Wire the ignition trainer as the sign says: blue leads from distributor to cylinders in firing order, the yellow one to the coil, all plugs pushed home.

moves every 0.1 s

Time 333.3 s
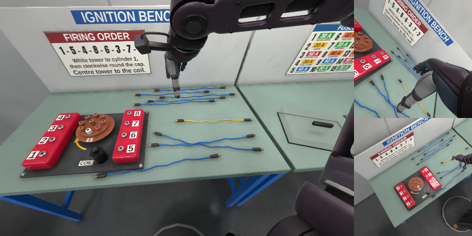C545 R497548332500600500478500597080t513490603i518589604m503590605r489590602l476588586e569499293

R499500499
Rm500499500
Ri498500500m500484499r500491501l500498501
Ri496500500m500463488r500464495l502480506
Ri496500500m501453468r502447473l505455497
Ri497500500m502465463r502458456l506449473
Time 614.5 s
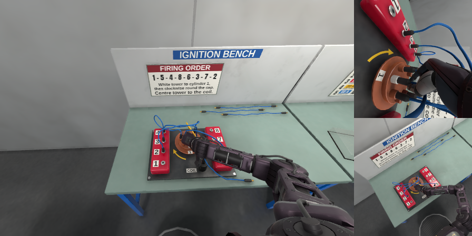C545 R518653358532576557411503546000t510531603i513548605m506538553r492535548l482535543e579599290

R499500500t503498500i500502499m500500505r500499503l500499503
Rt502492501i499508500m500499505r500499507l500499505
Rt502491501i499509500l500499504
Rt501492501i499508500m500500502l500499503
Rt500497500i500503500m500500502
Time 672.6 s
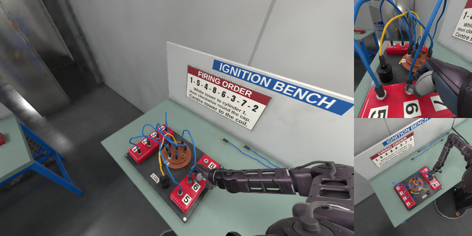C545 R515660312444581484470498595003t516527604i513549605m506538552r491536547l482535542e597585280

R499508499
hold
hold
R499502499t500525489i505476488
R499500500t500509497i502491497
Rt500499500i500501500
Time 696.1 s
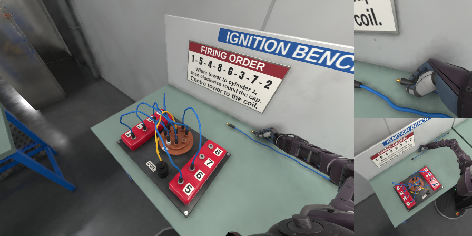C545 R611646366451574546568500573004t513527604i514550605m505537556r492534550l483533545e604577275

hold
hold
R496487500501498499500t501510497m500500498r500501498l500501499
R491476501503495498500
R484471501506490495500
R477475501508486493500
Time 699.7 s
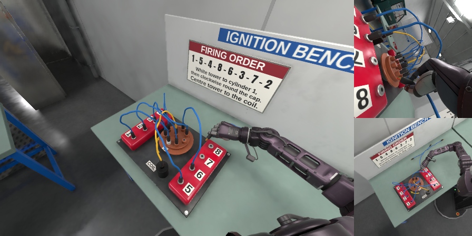C545 R536616342454571553415447497004t515527604i514550605m505538552r491536547l482535543e605585263

R473494497512486489500t498512496i501489496
R473494498511486489500t498510497i501491497
R473495499511486489500t499513496i502488496
R473495499511486489500t499510497i501490497
R473495499511486489500
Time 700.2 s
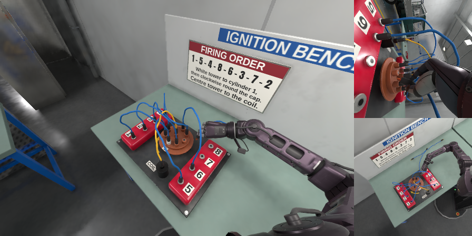C545 R523613341454569556411467468004t515527604i513550605m505538552r491536547l482535543e602585272

R473495499511486489500
R473496499511486489500
R474498499511486489500
R477503499510488490500
R480507499508489491500
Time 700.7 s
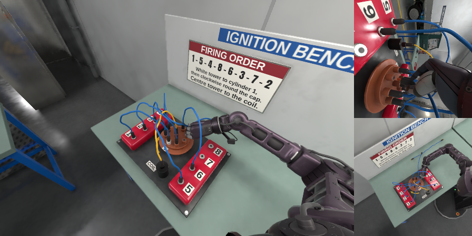C545 R511613341453567558418491444004t515527604i513551605m505538552r491536547l482535543e595587283

R487506500505493495500
Rt499511497i502488496
hold
hold
hold
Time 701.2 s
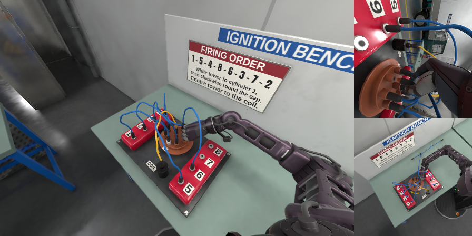C545 R508614341453567558421497439004t514527605i513550605m505538552r491536547l482535543e592588285

R498502498501500493500
R497504498502500487500
R498504499502501489500
R499503499
R500503500500500499500
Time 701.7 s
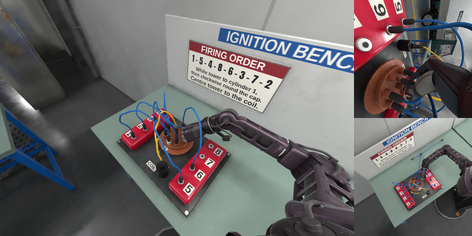C545 R508616340461570559421508439004t514527605i513550605m505538552r491536547l482535543e591587287

R499503500
R499503500
R499503500
hold
Rt499513496i502487496
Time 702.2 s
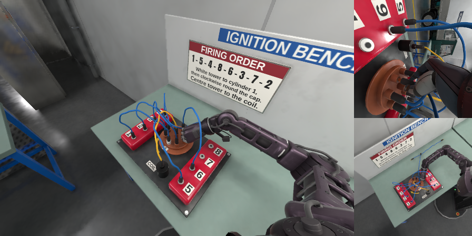C545 R508617340461571559421507439004t514527605i513550605m505538552r491536547l482535543e591587287

R499501500t500516494i503485494
Rt500518493i503482493
Rt501521492i504480491
R499502500t502529486i506472485
R499505500t503532484i507469482
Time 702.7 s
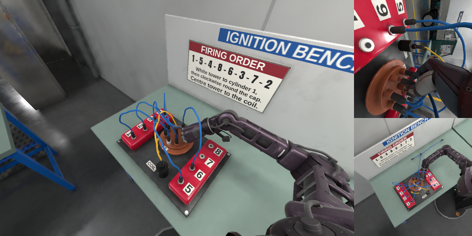C545 R508617340461570559421507439003t514527604i513550605m505538552r491536547l482535543e591587287

R500508501
R500510501t503532484
R500510501
hold
R500506502
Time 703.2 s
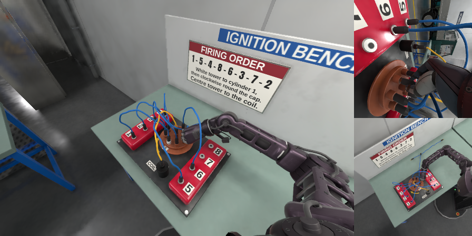C545 R508619341461570560421507439003t513528604i513550605m505538552r491536547l482535543e591588287

hold
hold
hold
hold
hold
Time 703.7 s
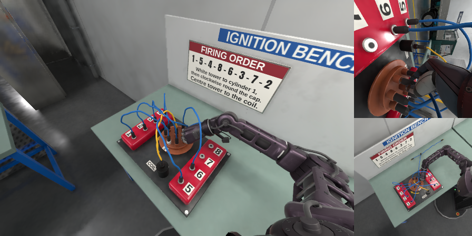C545 R508619341460570559421507439003t513528604i513550605m505538552r491536547l482535543e591588287

hold
R500503500t503527488i505474487
R499501499t501511497i502489497
Rt500499500i500501500
R499500499499501500500t500497500i500503500
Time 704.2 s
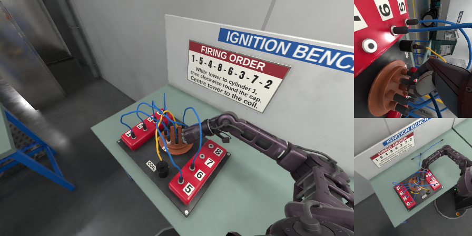C545 R508619340461571559421507439005t513527604i513551606m505538552r491536547l482535543e591588287

R499494499498504503500
R499488499496507506500
R499488499497506505500
hold
Rm500499504r500498502l500499503
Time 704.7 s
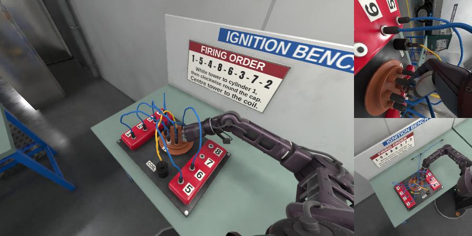C545 R508615340461571559417500445008t513525604i513553605m505538552r491536547l482535543e593587286

Rr500497503
Rm500499506r500499505l501498505
R499500500m500500504r500500503l500500503
R499499501m500500503r500500502l500500502
R499499502t499504500i500495500m500500504r500500504l500499503
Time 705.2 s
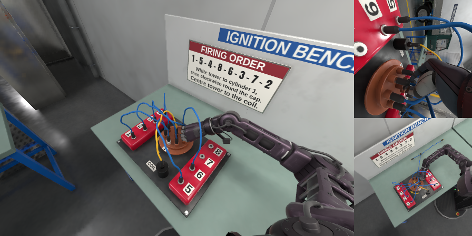C545 R508615340461571559417500445007t513525604i513553605m505537559r492534552l481534548e592587286

R499500501
R499502500t500504500i501494500
R499504500t500504500i501494500
R499504500500500498500t500501500i500497499
R498503500499500496500t501506498i501493497m500500499r500500499l501501499
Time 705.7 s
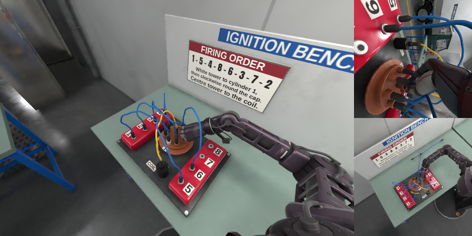C545 R508616341461571559417501445002t511528605i513548606m505536562r492534556l482532550e592587286

R498502501499500496500t503511496i502489495m500500497r500500497l501500498
R498502501499500497500t503514495i503486494l501500498
R499502500t503515495m500500497l501500498
Rm500500497r500500498l501500498
Rr500500498
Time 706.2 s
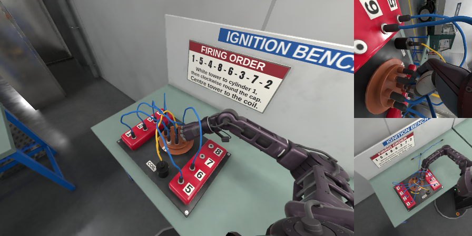C545 R508616341464572559417503445000t512530604i515546605m505537558r492534552l483533547e591587288

Rt502513496i501487495m500500497r500500498l500500498
hold
R500501499t503508498i500492497m500500501l500501500
R500500499t502500500i499501500r500500502l500500502
R500499499t502495501i499507501m500500506
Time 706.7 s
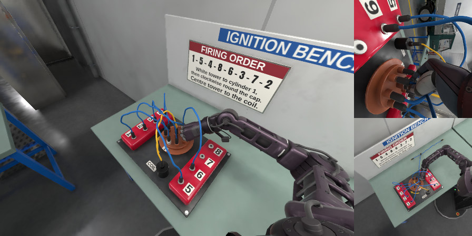C545 R508616341464573559417503445000t510531604i514546605m506537557r492534551l482533546e591587287

Rt502494501i499508501l500499502
R500499498500500502500t503494500i499508500m500500504r500500502
R501499498501500504500t502497500i500503500l500500502
R501499499501500504500t501499500r500500502
Rt500501500i500499500
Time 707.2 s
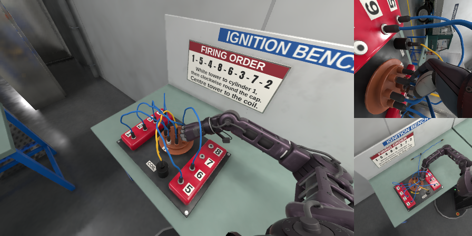C545 R508615341461571559417501445008t513524604i513554605m506536562r492534554l482533549e592587286

R499500500t499501500r500500501
hold
hold
hold
R500498499
R500497499t500505500i500495500
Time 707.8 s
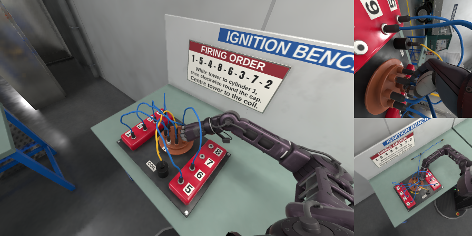C545 R508615341461571559417500445007t512525604i513554605m506536562r492534555l482533550e592587286

R500499499
R499501499i500495500
R499503499t500503500i501495500
R499504499t501502499i501497499
R498504500500500497500t501507498i501493498m500500499r500500499l500500499
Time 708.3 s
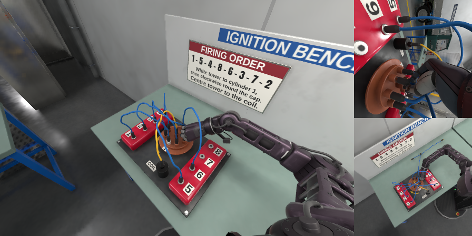C545 R509615341461571559417500445001t511528605i513549606m506536562r492534555l482533550e592587286

R498504500500500495500t503512496i502489496m500500497r500500497l501500498
R498503500t503515495i502486494
Rt503516495i503485494m500500497l501500498
Rm500500497r500500498l501500498
R499503500499500499500r500500498
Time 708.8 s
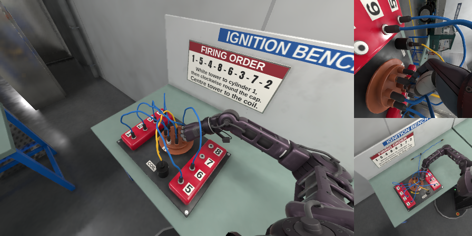C545 R508615341464572560417504445000t512530604i514548605m506537558r492533552l483533547e592587287

Rm500500497r500500498l500500498
hold
Rm500500497r500500498l500500498
hold
R499505500500500498500t503524489i503476488m500501498r500501499l500501499
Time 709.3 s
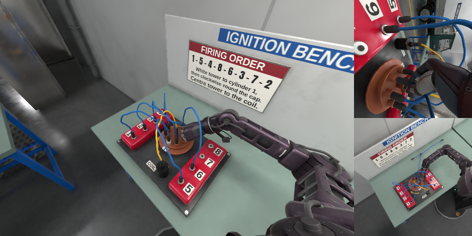C545 R508615341464572559417504445000t512530604i515548605m506537554r492533549l482533544e592587287

R499508501500500497500t505531484i505470482
R500512501t505532483i505469481r499501499
R502517503l500501499
R502519503499500498500r500501499
R503518503r500501499
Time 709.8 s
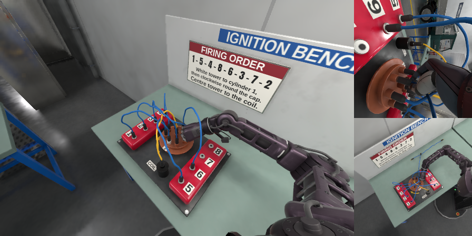C545 R508617342465572560417505445000t507537602i514547605m506538553r491535548l482534543e591588288

R503514500
R503506495t510518490r500501500l500501500
R502502494t509513493i505475485m500500501
R501499494t507500501i502489495m500499504r500500501l500500502
R501498494t506485505i499505500m500499507r500499505l501498506
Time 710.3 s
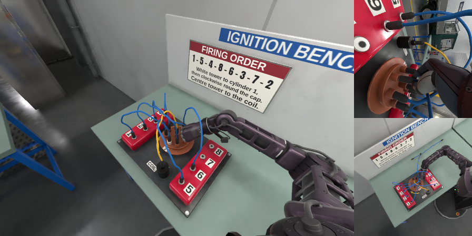C546 R508618342466573559417506445000t507541599i514546605m506537553r492536547l482535543e591588287

R502498494t506481505i499510501m499499508r500498508
Rt506481504i499511501m499500508r500498507
Rt504486502i499507500r500499506l500499502
Rt502494501i500503500r500500503l500500501
Rt500501500i500499500r500501500l500500501
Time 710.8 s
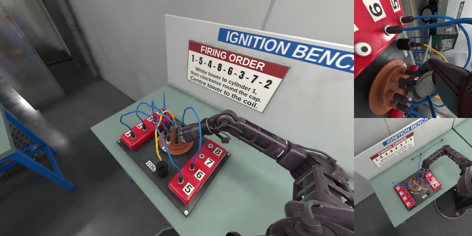C545 R508617341466573559417506445016t514518605i513558605m505537563r492533557l482533550e591587287

Rt499504499m500500499
Rr500500499
R498500500
hold
hold
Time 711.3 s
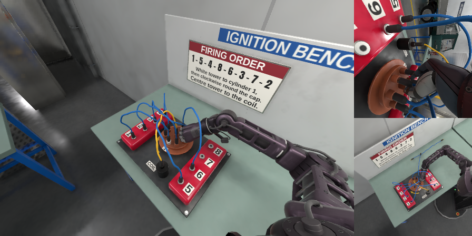C545 R508617341466573559417506445011t513522604i513556606m505536562r492534556l482533550e591587288

hold
R500496498500503504500
R500493498500506507500
R500494498500506507500
hold
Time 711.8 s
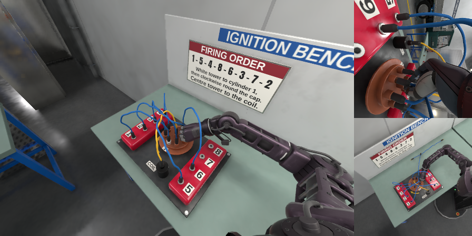C545 R508616340465571561414500450011t513522604i513556606m505536562r492534556l482533550e592587285

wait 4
R500500499
hold
hold
hold
R500498499
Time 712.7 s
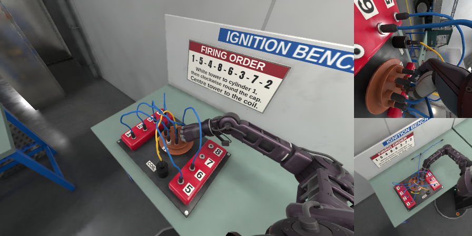C545 R508616340465571561413500450011t513522604i513556606m505536562r492534556l482533550e593587285

R500497499t499503500i500494500
hold
Rt500503501i501494500
R499502500t500503500i501493499
R500503500t500504500i501494500
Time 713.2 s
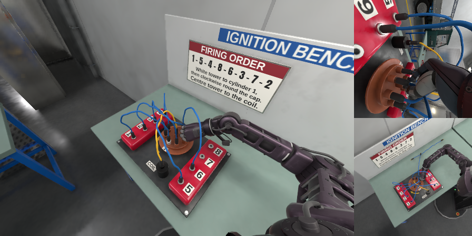C545 R508615340465571561413500450005t512525605i513550606m505536562r492534556l482533550e593587285

R500504500t500505500i500495500
R500504500t501503499i500497499
R499504500501500498500t502508497i502491496m500500499r500500498l500500499
R498503500501500497500t503514495i503485493m500500497l500500498
R499503499501500497500i503485493r500500497l501500498
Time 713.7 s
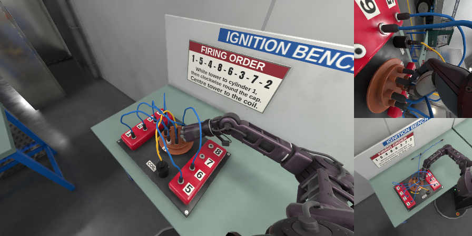C545 R508616341466570562413501450001t512527604i514547605m505537561r492534554l482533549e593587285

R499503499m500500497l501500498
Rt502515495m500500497r500500498l501500498
Rr500500498l500500498
Rm500500497r500500498l500500498
R499504500500500498500t503523491i503478489r500500498l500500498
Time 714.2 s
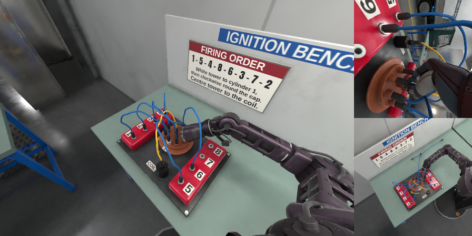C545 R508616341466570563413503450001t512527604i514547605m505537557r492534551l482533546e593587285

R499507500501500496500t505531485i506470482m500500498r500500498
R499511500501500495500t505531484m500500498r500501498l500501498
R501516501t505531484
R502519502t506531484m500501498r500501499
R503519503i507469481r499501499l500501499
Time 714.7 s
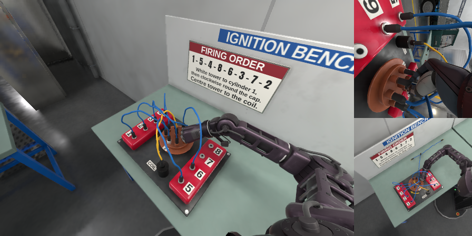C545 R508617341468569565413506450000t508529603i513547605m505537553r492535548l482534543e593588287

R502516503
R501512503
R499505502t511527487i506470483m500500501
R498501501t509515495i503484492m500500502r500500502l500500501
R498500500t507499501i500501499m500500505r500499503l501499504
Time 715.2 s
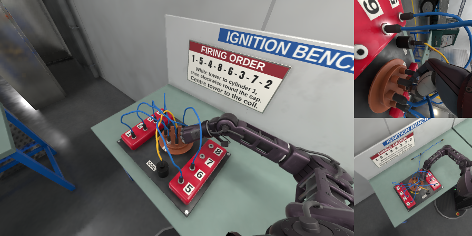C545 R508617340469571563413507450001t506529603i513548605m505538554r491535549l482535543e592588286

R498500500t506493502i499508500m500499505r500499507l501498506
Rt507493501i499509500
Rt506494500m500500502l500499503
Rt504497500i500502500m500500502
Rt501500500l500500501
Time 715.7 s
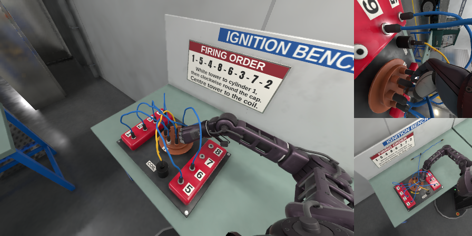C545 R507617340470571563413507450013t515521604i513557605m505537560r491534555l482533549e592588286

Rt499501500m500500502
Rt498502500m500500502
hold
hold
R500496500499503503500m500500501
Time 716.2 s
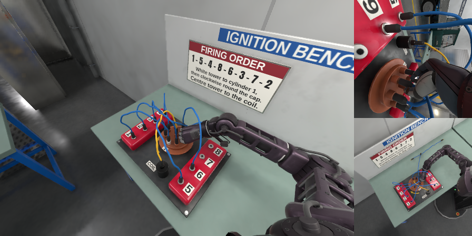C545 R508617340470571563413507451012t513522605i513557605m505537562r491534555l482533550e592588286

R500493501498507506500
R500494500498506506500
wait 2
R499500500
hold
R499499500
